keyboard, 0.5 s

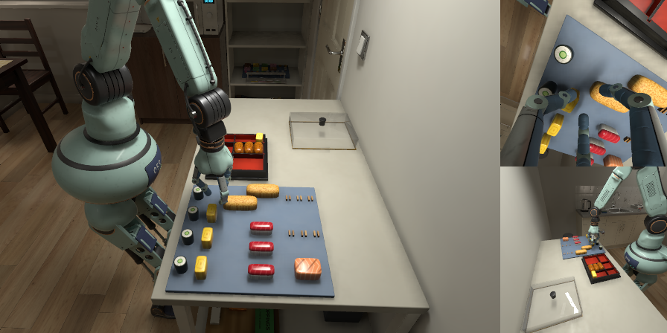R -91 567 613, 0 100 1, 100 0 -4, 46, tips 0 -21 147, 31 17 147, -31 18 147. Base. Camera 641, 0 62 79, 100 0 0

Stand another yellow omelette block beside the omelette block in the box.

> a13 f4 s33
